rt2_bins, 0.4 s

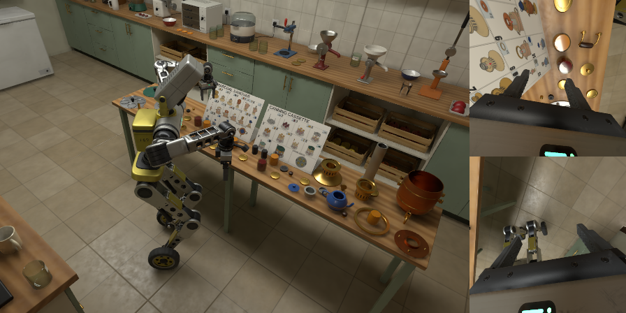R 335 -322 300, 0 0 -100, 0 -100 0, 110. L 236 504 215, 0 0 -100, -90 -43 0, 71. Base. Camera 292 -1337 1195, 6 78 -63, 100 -4 5

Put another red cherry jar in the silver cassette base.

0 128 128 128 128 128 128 0 177 69 121 128 128 128 91 128 128 128
